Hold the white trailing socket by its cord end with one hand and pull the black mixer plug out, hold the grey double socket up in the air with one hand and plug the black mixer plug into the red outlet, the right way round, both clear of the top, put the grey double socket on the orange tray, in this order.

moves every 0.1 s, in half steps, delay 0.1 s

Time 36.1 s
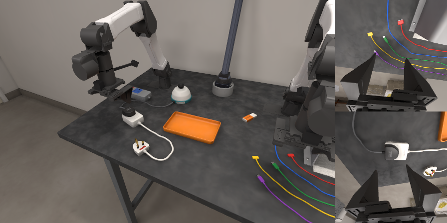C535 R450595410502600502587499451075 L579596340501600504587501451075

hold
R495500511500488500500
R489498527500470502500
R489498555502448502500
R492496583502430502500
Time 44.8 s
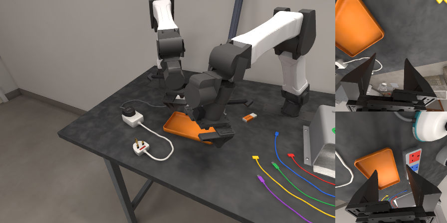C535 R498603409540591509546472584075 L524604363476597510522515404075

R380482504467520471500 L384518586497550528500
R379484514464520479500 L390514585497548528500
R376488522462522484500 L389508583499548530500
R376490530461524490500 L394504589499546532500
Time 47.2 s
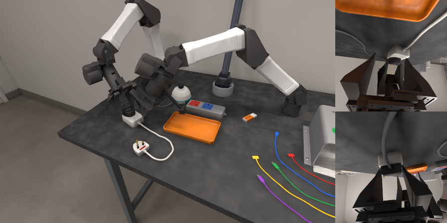C535 R452613414548573451570501571049 L475609407449578535446502416075

R504518502504500498460
R504518502504500500490
R502518502504500500490
R502520504504498500490
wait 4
R511510505502488500500
R519504506502478500500
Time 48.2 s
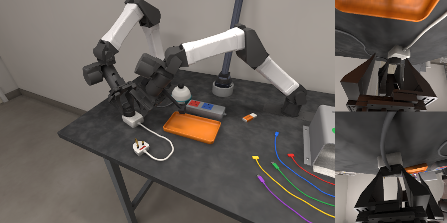C535 R453613414549572452569502573049 L475609407449578535446502416075

R525502506502470500500
R526502501502466500500
R524504502502470500500
R520504500502476502500
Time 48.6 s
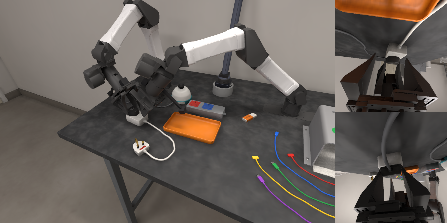C535 R457613414558572462553502584049 L475609407449578535446502416075

hold
hold
hold
L497516492502498496500
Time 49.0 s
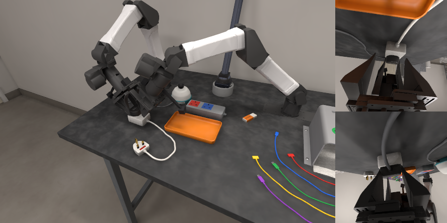C535 R458612414559573464550503587049 L475609406449578535447502416075

L498522482503494494500
L493532491501496494500
L486542497501496494500
L478546500
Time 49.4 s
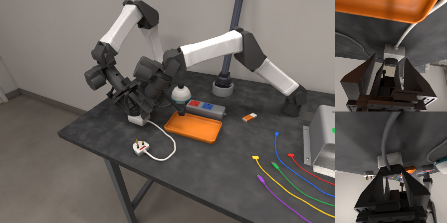C535 R458612414559573464550503587049 L473613406450579535448504415075

L476548502
L480542506
L485532509498500498460
L491520511498500498460
